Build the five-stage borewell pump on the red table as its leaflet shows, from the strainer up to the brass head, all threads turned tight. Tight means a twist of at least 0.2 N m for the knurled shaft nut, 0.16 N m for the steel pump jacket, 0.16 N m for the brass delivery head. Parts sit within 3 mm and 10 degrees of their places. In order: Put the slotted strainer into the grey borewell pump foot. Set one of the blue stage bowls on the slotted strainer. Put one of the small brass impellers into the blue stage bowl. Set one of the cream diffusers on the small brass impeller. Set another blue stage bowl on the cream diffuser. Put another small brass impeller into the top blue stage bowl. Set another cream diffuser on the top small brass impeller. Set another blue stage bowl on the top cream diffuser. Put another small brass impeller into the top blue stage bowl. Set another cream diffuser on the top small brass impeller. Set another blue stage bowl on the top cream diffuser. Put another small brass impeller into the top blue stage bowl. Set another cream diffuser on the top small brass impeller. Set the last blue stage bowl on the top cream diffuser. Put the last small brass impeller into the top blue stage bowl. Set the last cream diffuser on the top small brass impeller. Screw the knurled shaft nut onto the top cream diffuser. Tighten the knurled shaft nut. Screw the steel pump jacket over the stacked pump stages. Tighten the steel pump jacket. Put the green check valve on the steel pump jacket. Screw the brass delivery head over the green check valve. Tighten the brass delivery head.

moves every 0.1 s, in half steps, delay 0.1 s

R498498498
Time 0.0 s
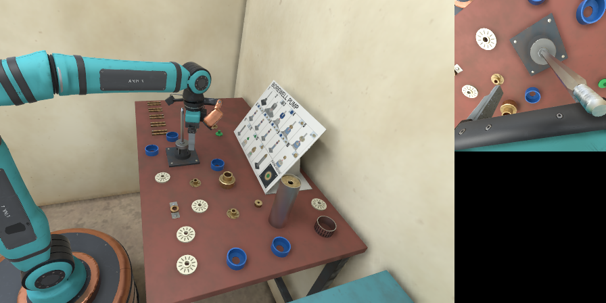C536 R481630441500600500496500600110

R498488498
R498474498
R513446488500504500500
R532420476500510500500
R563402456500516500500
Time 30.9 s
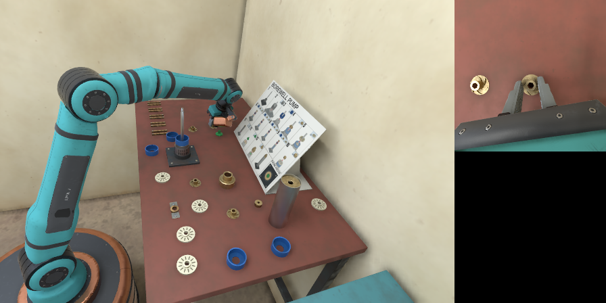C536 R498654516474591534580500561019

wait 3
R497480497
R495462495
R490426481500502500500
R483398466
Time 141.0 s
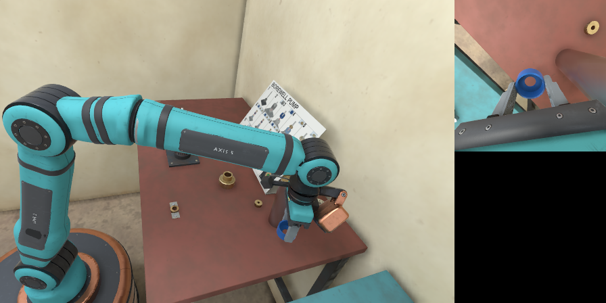C536 R554633352500600500511500599051

R481354520
R464354541
R439370571
R418390595
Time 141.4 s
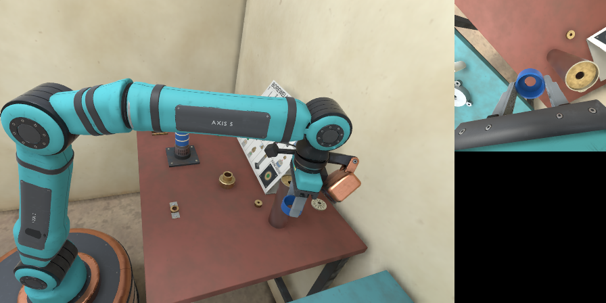C536 R551611355500600500511500599051

R401416613
R395438624
R390456629
R389468631
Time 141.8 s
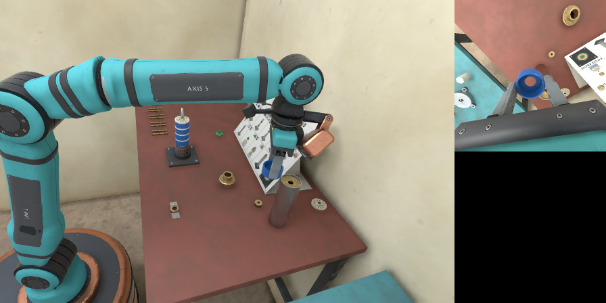C536 R539599370500600500511500599051

R387478633
R387484633
R385488634
R385492634
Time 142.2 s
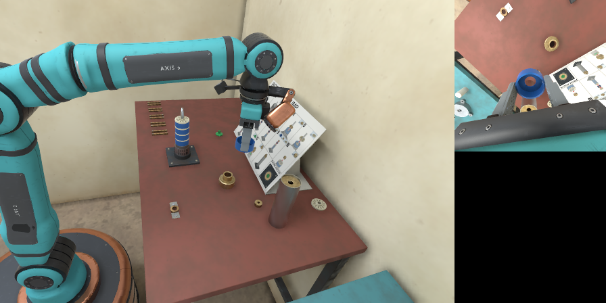C536 R519595392500600499511500599051

R385496634
R385498634
R385502634
R385502634
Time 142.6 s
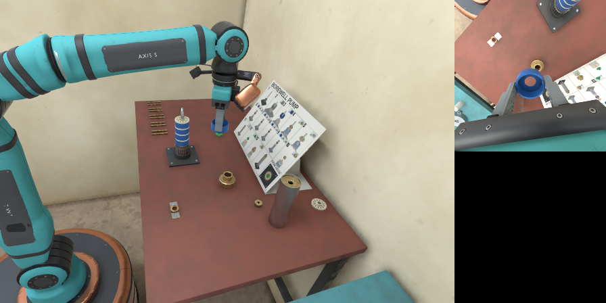C536 R501594413500600499511501599051

R386504635
R387504633
R393506624
R401506613
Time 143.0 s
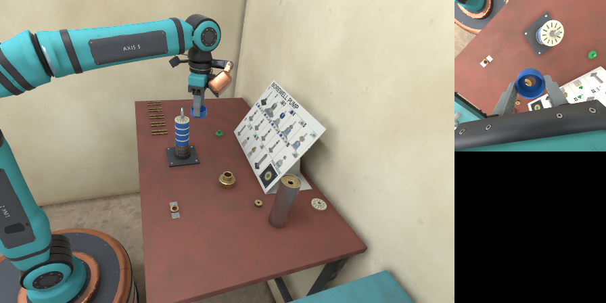C536 R484595434500600499511501599051

R418506593
R437504572
R460502544
hold
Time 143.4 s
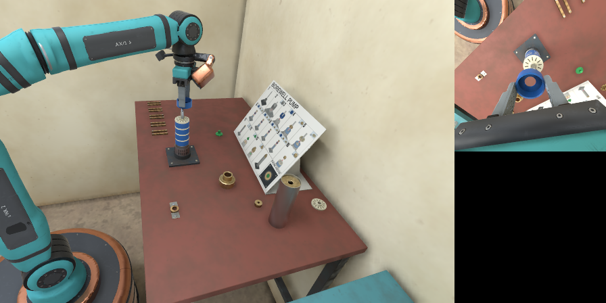C536 R471596448500600500511500599051

R492498508
hold
hold
hold
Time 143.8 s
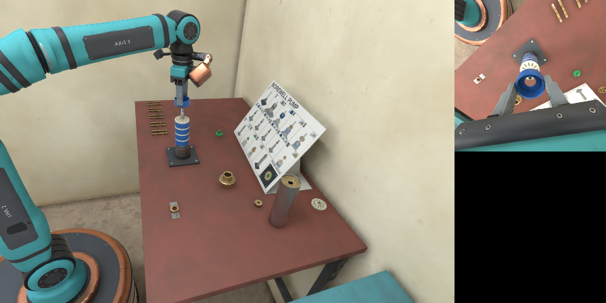C536 R470596450500600500511500599051

hold
hold
R497498495
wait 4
R498510498
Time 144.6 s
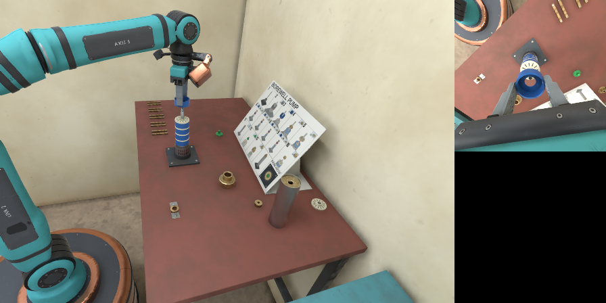C536 R470596450500600500511500599051

R498524498
R498548498
R497564497
R497564497
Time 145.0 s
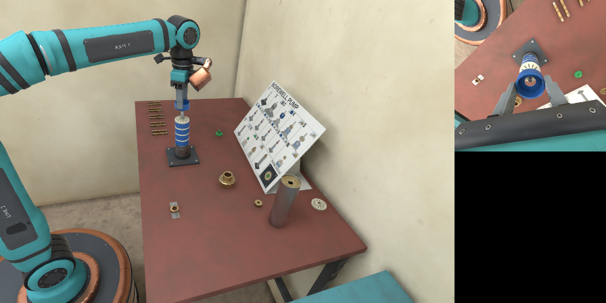C536 R470601450500600500511500599051

R497552497
R498538498
R498526498
R498516498
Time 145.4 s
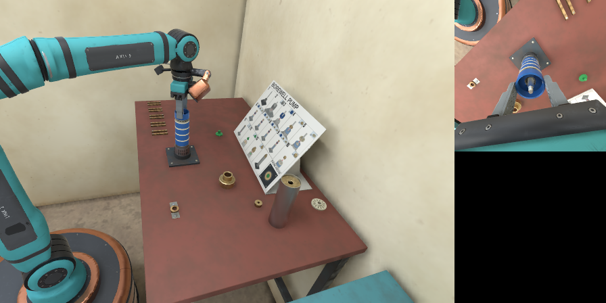C536 R470609450500600500511500599051

hold
hold
hold
hold
R498498498500500500515
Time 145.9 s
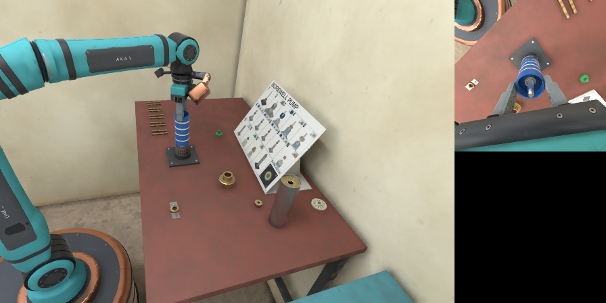C536 R470611450500600500511500599051

hold
hold
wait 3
R498482500500498500500
R500462500500494500500
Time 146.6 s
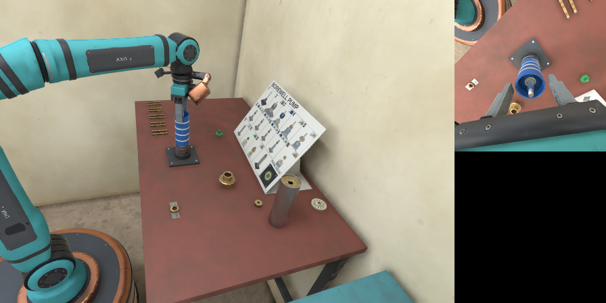C536 R470611450500600500511500599066

R505430505500482502500
R517406516501468504500
R540396540500450508500
R565404566500434510500
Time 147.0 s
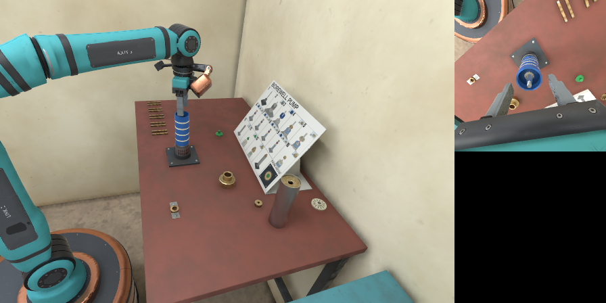C536 R471603451499600500503500600066

R591436588497420514500
R604470603495410513500
R610502606493406515500
R606522605493404515495
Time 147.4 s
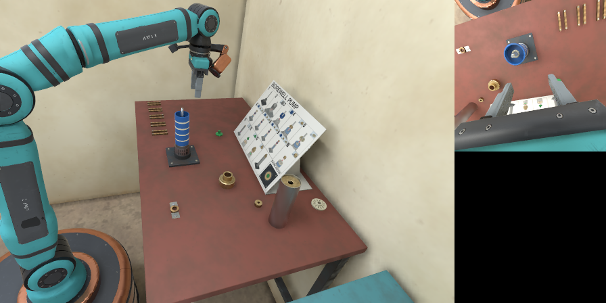C536 R482591462493600497466500594066

R601536600491402512500
R597544597489402512493
R594552594488402510500
R590556592486402507493
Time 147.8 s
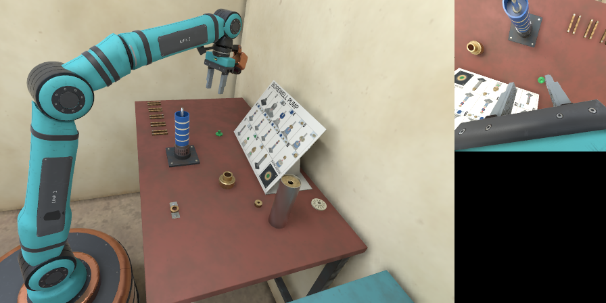C536 R499595479490599488423500564055

R589562589487404505500
R587564587485404503495
R587568587485404501500
R585572588484404499500
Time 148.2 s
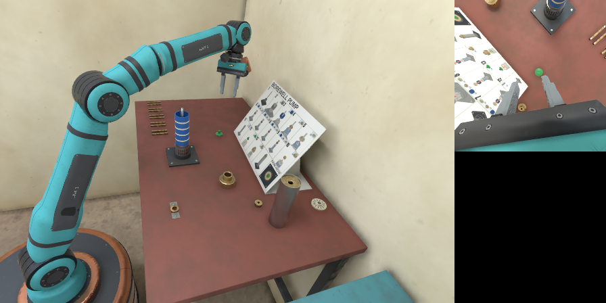C536 R513605493496597477401500517043

R585578590484404497500
R587586591485406495500
R588594593487408495500
R586602593487412493497
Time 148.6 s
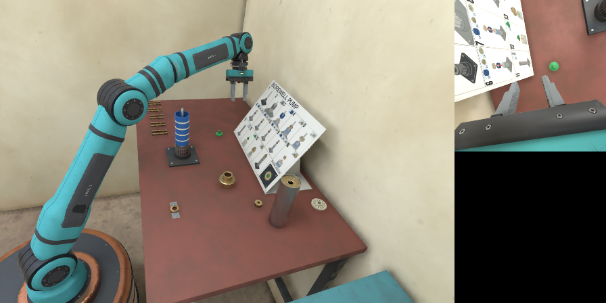C536 R526617508511595470406500466043

R580606585490420492500
R570604575492432492500
R548588553495450493500
R530568533497468495500
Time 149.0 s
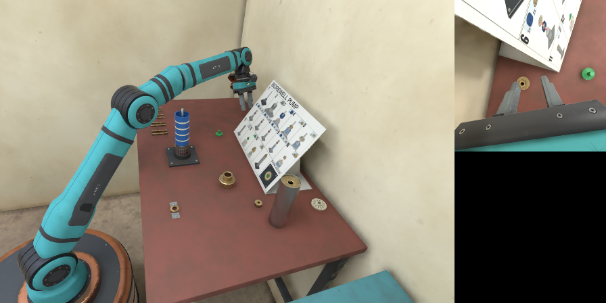C536 R538631521525593472427499432040

R513540515501482496500
hold
hold
hold
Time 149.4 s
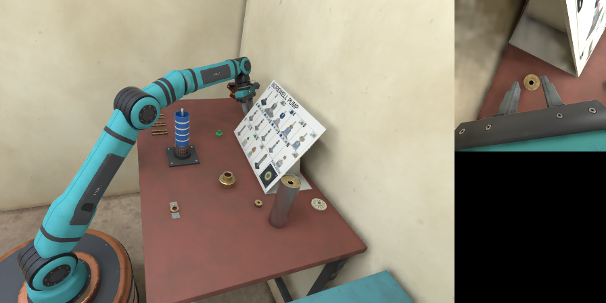C536 R543642527533591476441500419040

hold
R498510498
R498524498
R498544500
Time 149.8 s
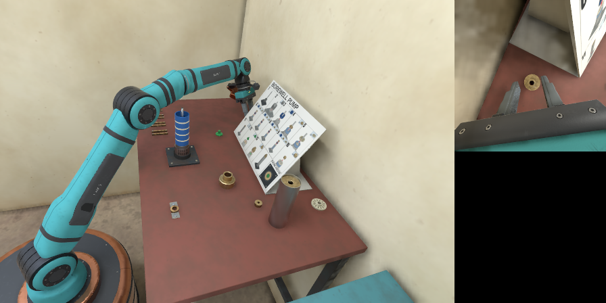C536 R543643527533591476441500419040

R498554500
R498550500
R498538500
R498520500
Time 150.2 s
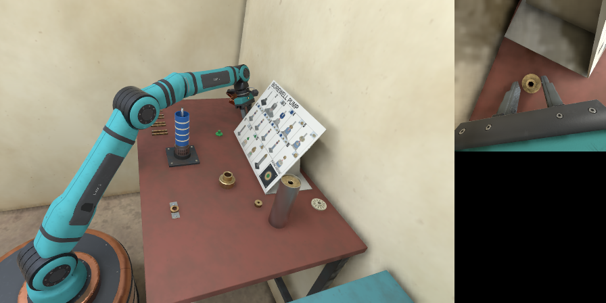C536 R543652527533591476441500419040

hold
hold
hold
R498496498500500500473
hold
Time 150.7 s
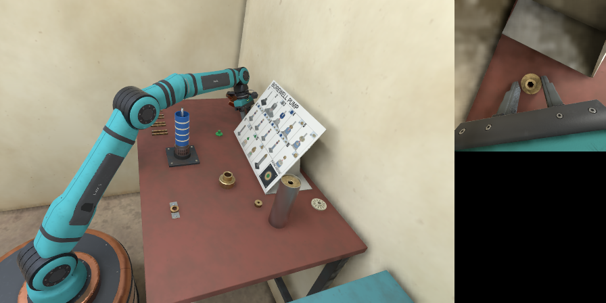C536 R543654527533591476441500419040

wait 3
R498496498500500500495
hold
hold
R498482498
R497460497
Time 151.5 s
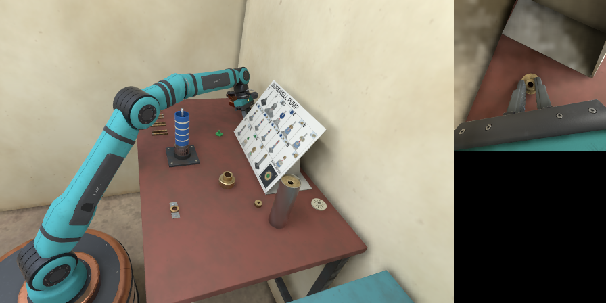C536 R543654527533591476441500419018

R492422492500502500500
R482388482500504500500
R461364461500508500500
R440356438500512500500
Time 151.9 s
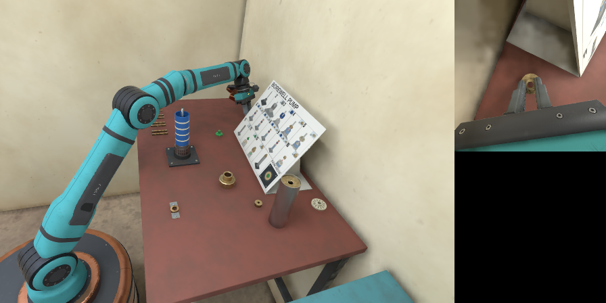C536 R542643526532591476440500420018

R420362417500516500500
R408372404500520500500
R398384396500522500500
R393394391500522500500
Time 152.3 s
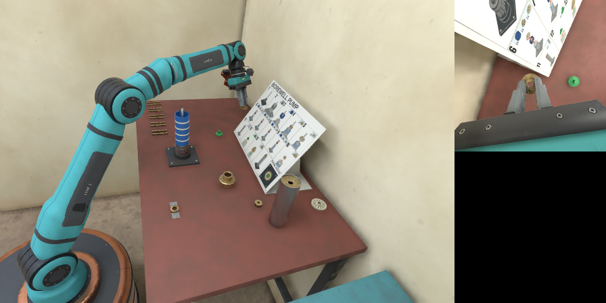C536 R531622513531591473434500425018

R388404385500522500500
R385412381500524500500
R381422378500524500500
R380428375500524502500
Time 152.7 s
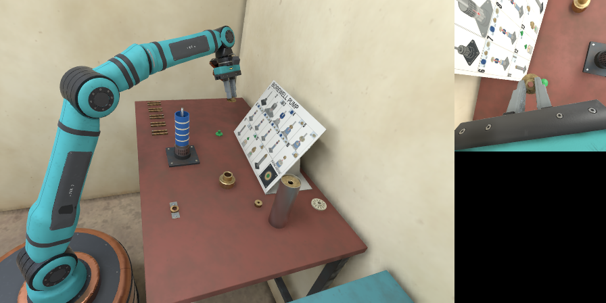C536 R514607496528591470425501434018

R378438373500524502500
R376446373500524502500
R373456370500522500500
R371464369500520500500
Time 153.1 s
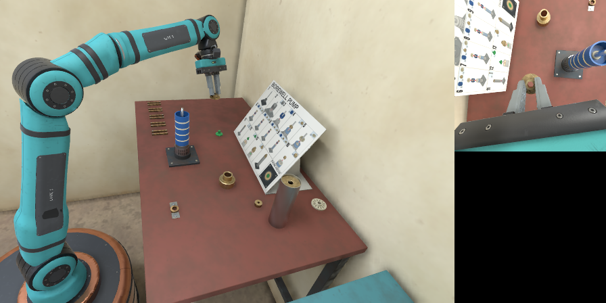C536 R496598476523591467417500444018

R374478372500518500500
R381488380500516502500
R403498401500512502500
R428502427
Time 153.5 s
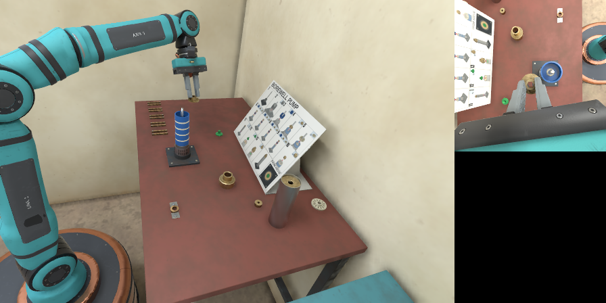C536 R477595456520591465412501452018

R458502456
R478502479
hold
hold
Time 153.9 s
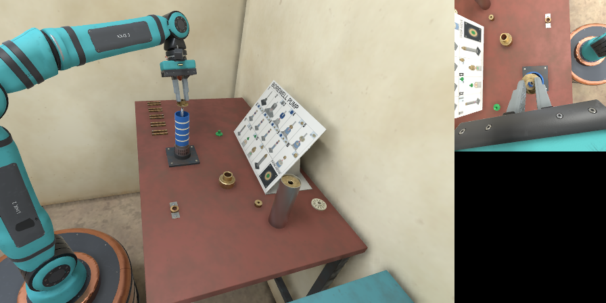C536 R470595449519591464411500454018

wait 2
R498506498500502500500
R498516498
R498524498
R497526497500502500500
